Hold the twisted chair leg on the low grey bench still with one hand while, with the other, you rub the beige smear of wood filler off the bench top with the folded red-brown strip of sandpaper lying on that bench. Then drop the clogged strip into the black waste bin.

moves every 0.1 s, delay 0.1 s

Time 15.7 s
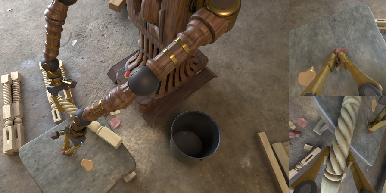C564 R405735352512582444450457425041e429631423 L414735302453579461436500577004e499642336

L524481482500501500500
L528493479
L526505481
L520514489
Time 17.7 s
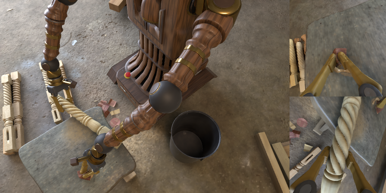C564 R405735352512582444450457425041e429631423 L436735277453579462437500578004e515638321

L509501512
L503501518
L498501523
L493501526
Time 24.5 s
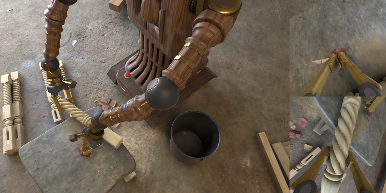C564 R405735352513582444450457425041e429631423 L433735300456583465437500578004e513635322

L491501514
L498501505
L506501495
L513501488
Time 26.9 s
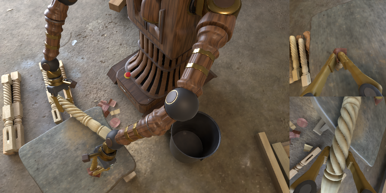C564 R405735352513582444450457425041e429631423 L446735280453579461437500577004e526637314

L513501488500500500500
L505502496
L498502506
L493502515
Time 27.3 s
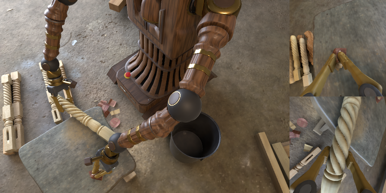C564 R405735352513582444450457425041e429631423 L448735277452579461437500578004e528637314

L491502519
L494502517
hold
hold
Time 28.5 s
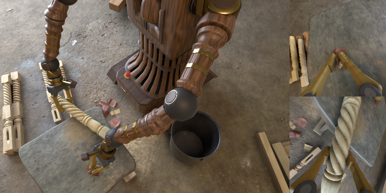C564 R405735352513582444450457425041e429631423 L444735282452579461437500577004e525638315

hold
hold
hold
hold
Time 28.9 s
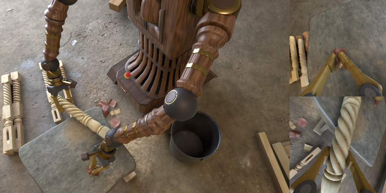C564 R405735352513582444450457425041e429631423 L444735282452579461437500577004e525638315

hold
L503490504
L505477504
L513461505
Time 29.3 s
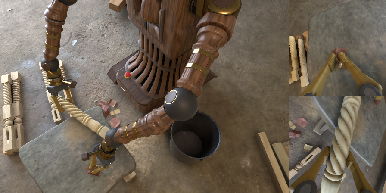C564 R405735352513582444450457425041e429631423 L444735282452579461437500578004e525637315

L524454507500499500500
L539457512501497499500e530465486
L551466515501494499500
L560477519502493498500
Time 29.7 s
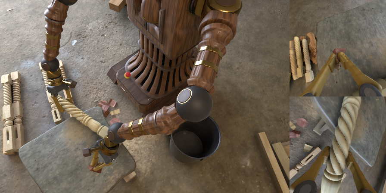C564 R405735352513582444451457425041e429631423 L450722283452579460436500577004e534626310

L565486520502492498500
L567493520502492498500
L568498520502492499500
L568503520502492499500
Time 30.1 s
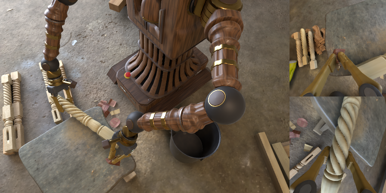C564 R405735352512582444450457425041e429631423 L470716289457580458430500571004e551621306

L568506520502492498500
L567510520502492498500
L567514520502492498500
L566518520502492498500
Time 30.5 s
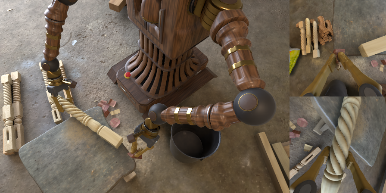C564 R405735352512582445450457425041e429631423 L491717295462581456424499565004e569622306

L565520520502492499500
L564522519502492499500
L563524519501492499500
L563526519502492498500
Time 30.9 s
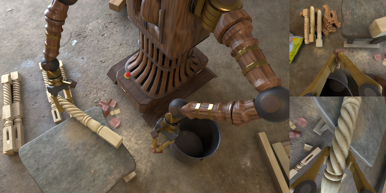C564 R405735352512582445450457425041e429631423 L512723302466583455419499558004e585627310

L562527519502492498500
L561528518502492498500
L560529518502492498500
L559532518502492498500
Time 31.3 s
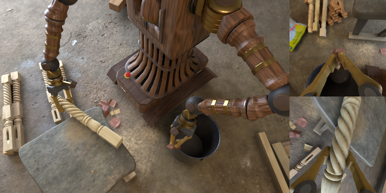C564 R405735352512582445450457425041e429631423 L532732308472584454414499551004e596630315

L557534517502492499500
L551535516501493499500
L544535514501494499500
L534532511501495499500
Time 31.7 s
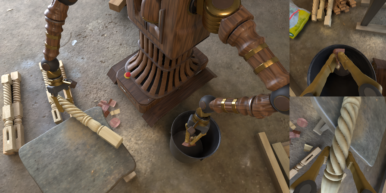C564 R405735352512582444450457425041e429631423 L550743313477585453410499543004e598633316

L525527508501496499500
L515518505501497499500
hold
hold
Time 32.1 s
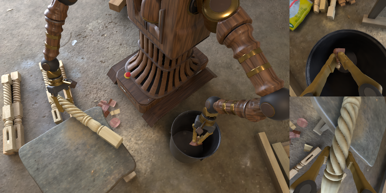C564 R405735352512582444450457425041e429631423 L559752316480586453408500538004e593638315

hold
hold
hold
hold
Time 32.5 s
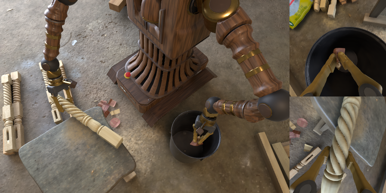C564 R405735352512582444450457425041e429631423 L560753316481586453407500538004e592639314

L499500500
hold
hold
hold
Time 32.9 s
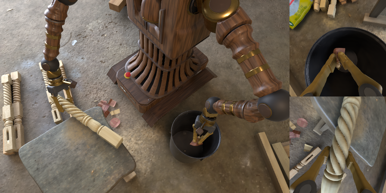C564 R405735352512582444450457425041e429631423 L560753316481586453407500538004e592639314

hold
hold
R501499503499500500539 L501500500500500501540
L501500500500500501540
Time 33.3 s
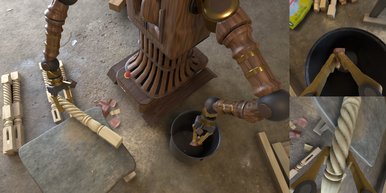C564 R405735352512582444450457425041e429631423 L559753316481586453407500538004e592639314

L501500500500500500540
L501500501500500500540
L500500501500500500525
hold
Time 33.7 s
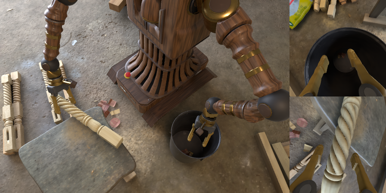C564 R405735352513582444450456425080e429631423 L560753316481586453407500538064e592639314

hold
hold
hold
hold
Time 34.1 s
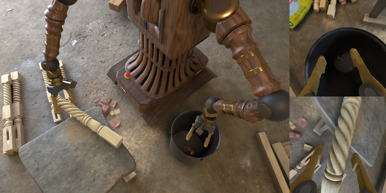C564 R405735352513582444450456425080e429631423 L559753316481586453407500538070e592639314

R501495505 L502493502
R499488510 L503480504
R497478517 L505463508
R496469524 L506447511
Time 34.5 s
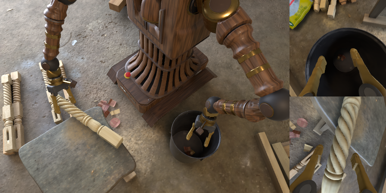C564 R405734352513582444451456425080e428630424 L560751316481586454407500538070e594637315

R496463532 L506440514
R497461538e486462518 L505439515
R498464543e487462523 L504444513
R501468546e486467527 L504452510
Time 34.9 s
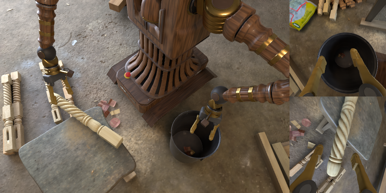C564 R403724361512582444450456425080e423616430 L561733320481587454407500537070e617627330

R502473546e486473530 L504464507
R503478543 L503479504
R504484536 L502491502499500500500
R504488530
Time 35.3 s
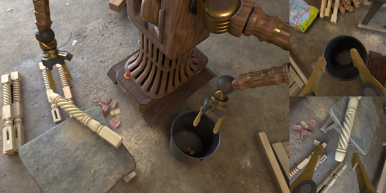C564 R403714375512582444450456425080e417604442 L562721323481587454407500538070e628620343

R503492521
hold
hold
hold
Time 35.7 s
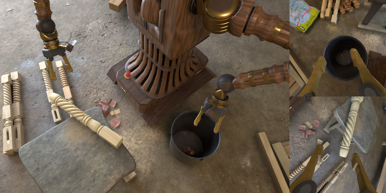C564 R403711382512582444450456425080e415600450 L562720323481586453407500538070e628620344

hold
hold
hold
L501500501
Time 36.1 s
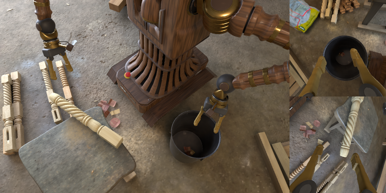C564 R403711383513582444450456425080e415600450 L562720323481586453407500538070e628620344

hold
hold
L502500501
hold
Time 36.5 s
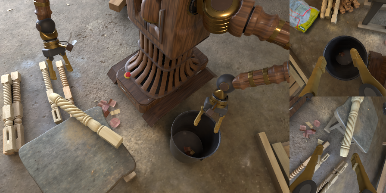C564 R403711382513582444450456425080e415600450 L562720323481586453407500538070e628620344

hold
L501500501
hold
hold
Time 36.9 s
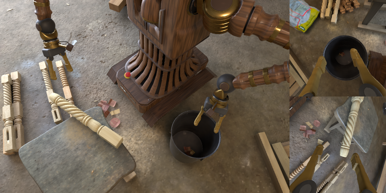C564 R403711382513582444450456425080e415600450 L563720323481586453407500538070e628620344

hold
hold
hold
hold
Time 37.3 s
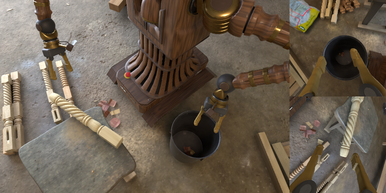C564 R403711382513582444450456425080e415600450 L562720323481586453407500538070e628620344

hold
hold
hold
hold
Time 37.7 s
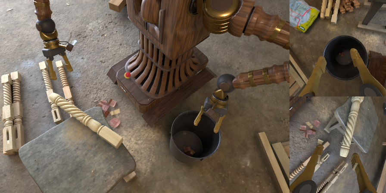C564 R403711382513582444450456425080e415600450 L562720323481586453407500538070e628620344

hold
hold
hold
hold
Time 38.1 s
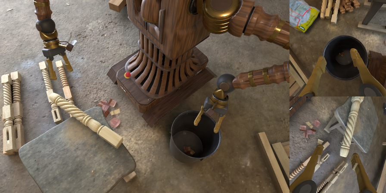C564 R403711382513582444450456425080e415600450 L562720323481586453407500538070e628620344

hold
hold
hold
hold
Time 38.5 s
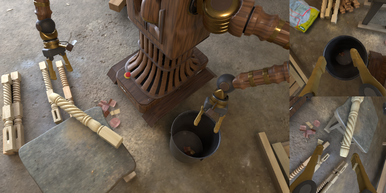C564 R403711382513582444450456425080e415600450 L562720323481586453407500538070e628620344

hold
hold
hold
hold
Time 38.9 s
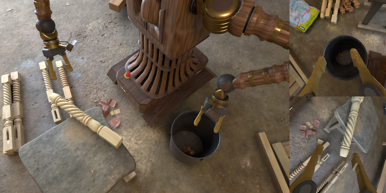C564 R403711382513582444450456425080e415600450 L562720323481586453407500538070e628620344

hold
hold
hold
hold
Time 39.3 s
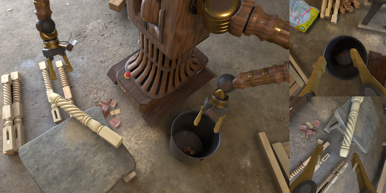C564 R403711382513582444450456425080e415600450 L562720323481586453407500538070e628620344

hold
hold
hold
hold
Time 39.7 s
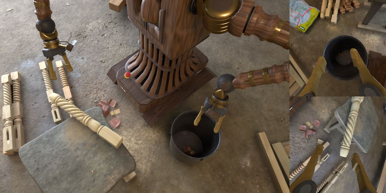C564 R403711382513582444450456425080e415600450 L562720323481586453407500538070e628620344

hold
hold
hold
hold
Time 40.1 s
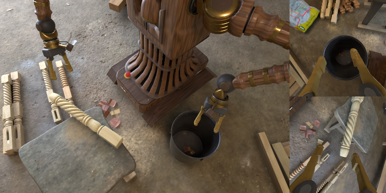C564 R403711382513582444450456425080e415600450 L562720323481586453407500538070e628620344

done
